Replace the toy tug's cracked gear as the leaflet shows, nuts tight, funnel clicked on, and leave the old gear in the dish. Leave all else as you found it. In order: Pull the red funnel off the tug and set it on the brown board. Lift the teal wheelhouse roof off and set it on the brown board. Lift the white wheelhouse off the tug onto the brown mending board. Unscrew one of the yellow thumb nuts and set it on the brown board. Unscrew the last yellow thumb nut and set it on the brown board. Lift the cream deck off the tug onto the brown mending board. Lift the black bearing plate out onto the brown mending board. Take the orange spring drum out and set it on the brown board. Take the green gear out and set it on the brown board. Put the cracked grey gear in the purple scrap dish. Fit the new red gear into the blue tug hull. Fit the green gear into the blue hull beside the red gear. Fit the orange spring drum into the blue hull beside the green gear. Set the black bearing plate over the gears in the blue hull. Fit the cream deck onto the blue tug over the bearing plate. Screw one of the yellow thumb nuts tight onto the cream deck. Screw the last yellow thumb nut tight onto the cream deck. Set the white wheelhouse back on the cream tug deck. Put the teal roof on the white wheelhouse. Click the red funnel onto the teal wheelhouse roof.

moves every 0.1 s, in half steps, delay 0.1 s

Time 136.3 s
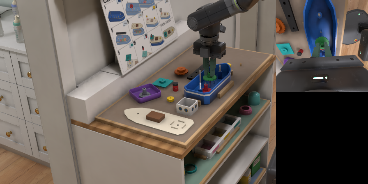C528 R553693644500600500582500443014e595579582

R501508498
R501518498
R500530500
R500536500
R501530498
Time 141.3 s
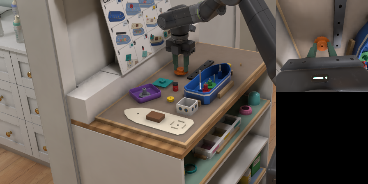C528 R529704681500600500582500443035e571601611

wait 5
R503486497
R504472495
R514454483
R529442469
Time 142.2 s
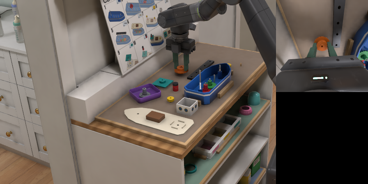C528 R530701681500600500582500443035e573599609

R547444451
R559458437
R566472430
R567482428
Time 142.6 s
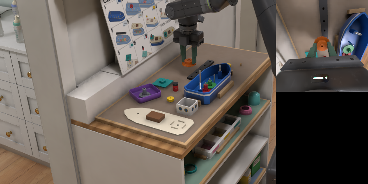C528 R540691670499600500582501443035e584588598

R568488430
R567492431
R555496442
R542502454
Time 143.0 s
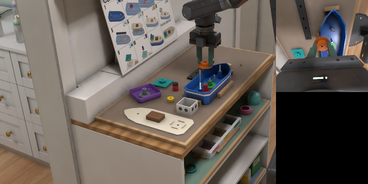C528 R553689658500600500582500443035e593582589

R524508476
R509512489
R503510497
hold
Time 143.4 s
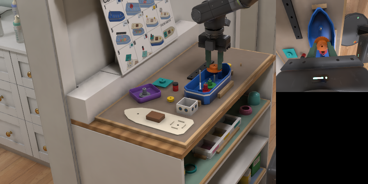C528 R559691652500600500582500443035e596580585

hold
hold
R498502499
R498504499
R501508498
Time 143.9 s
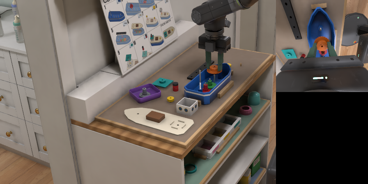C528 R559691652500600500582500443035e596580585

R501510498
hold
hold
hold
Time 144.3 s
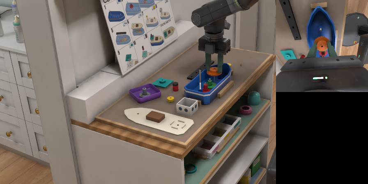C528 R559693652500600500582500443035e595580586

R501508498
R501518498
R501532498
R500538497
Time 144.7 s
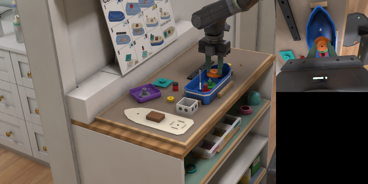C528 R559697652500600500582500443035e594581588

R500530497
R501516498
R501508498
hold
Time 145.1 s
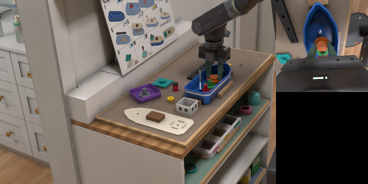C528 R559702652500600500582500443035e592582590

hold
R500500497500500500514
hold
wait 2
R501498498
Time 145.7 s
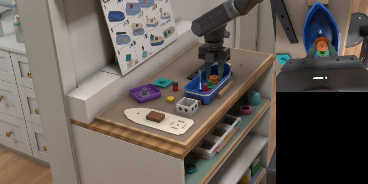C528 R559702652500600500582500443049e592582590

hold
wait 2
R501486498
R501472498502500501493
R499456502
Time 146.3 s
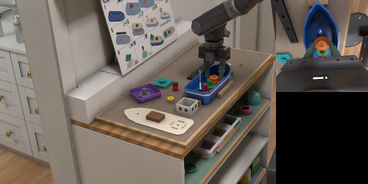C528 R559699652500600500582500443049e593581589

R498448509
R493454536
R488470563
R481488587
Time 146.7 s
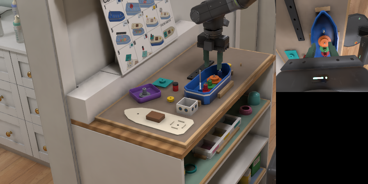C528 R557690659499600500582501443042e594582590

R479500595
R478512597
R479524592
R483542575
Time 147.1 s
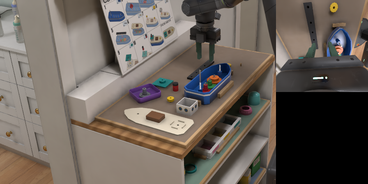C528 R552692680500600500582500443042e586590605

R488554553
R495548527
R499532510
R501516498
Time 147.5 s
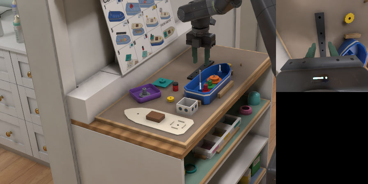C528 R550702688500600500582500443042e582597613

hold
hold
hold
R500508497
R498520496500502500500
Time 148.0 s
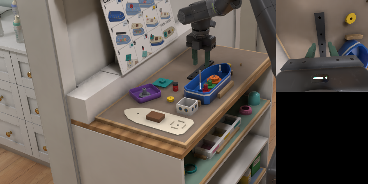C528 R550703687499600500582501443042e582598614

R498524496
R500520497
R501510498
hold
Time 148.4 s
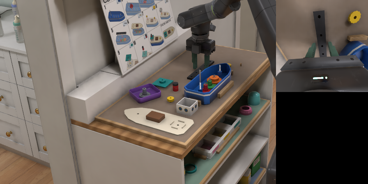C528 R550708687500600500582500443042e580599615

hold
R501498498500500500460
R501498498500500500460
R500498497500500500460
R500498497500500500469
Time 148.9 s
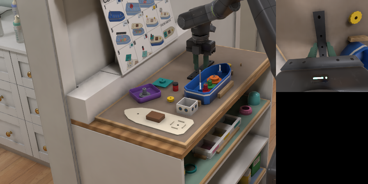C528 R550708687500600500582500443027e580599615

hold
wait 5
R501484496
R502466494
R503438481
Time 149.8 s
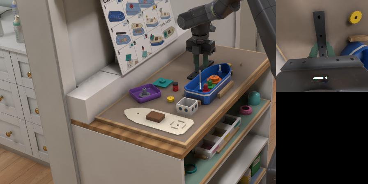C528 R550707687500600500582500443027e581598614

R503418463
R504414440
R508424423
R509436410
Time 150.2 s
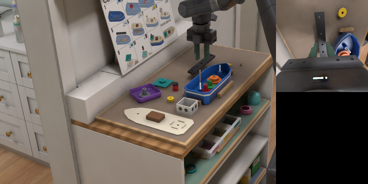C528 R551691678499600500582501443022e588588601

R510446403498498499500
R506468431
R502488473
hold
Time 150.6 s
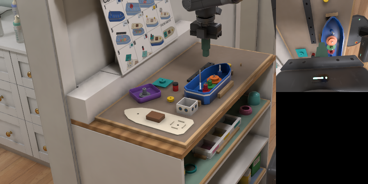C528 R553681662500600500582500443000e593582590

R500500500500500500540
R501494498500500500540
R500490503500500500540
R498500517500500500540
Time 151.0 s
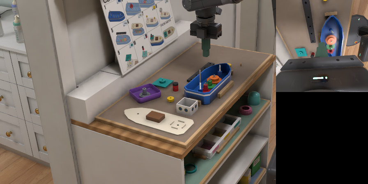C528 R552681663500600500582500443000e593582590

R496518536500500500540
R493540554500500500521
R491556569
R492568564500502500500
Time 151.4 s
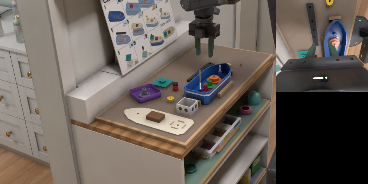C528 R551686672500600500582500443042e587587600

R492576549
R496566529
R499546510
R501522498
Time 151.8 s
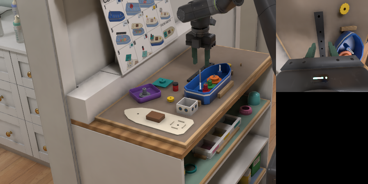C528 R550700681500600499582499443042e583594609

hold
R501500498
hold
hold
R498504499
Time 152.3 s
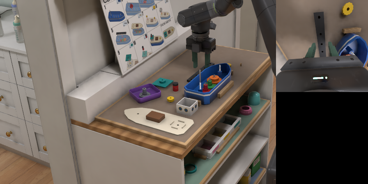C528 R550703681500600500582500443042e582595610

R500516500
R500522500
R500522500
R501514498502502501500
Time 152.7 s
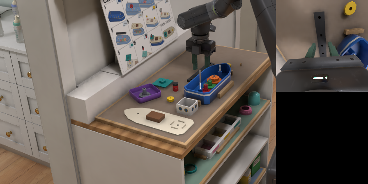C528 R550707682500600500582500443042e581597612

hold
hold
R500498497500500500460
R500498497500500500460
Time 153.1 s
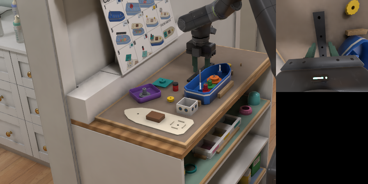C528 R550709682500600500581500442042e581597612

R500498497500500500460
hold
hold
R501498498500500500472
hold
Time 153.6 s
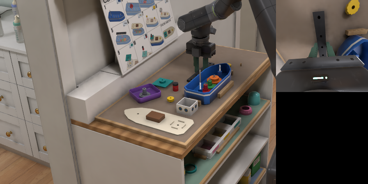C528 R550708682500600500582500442027e581597612

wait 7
R500484497
R501468496
R502440489
R503418479
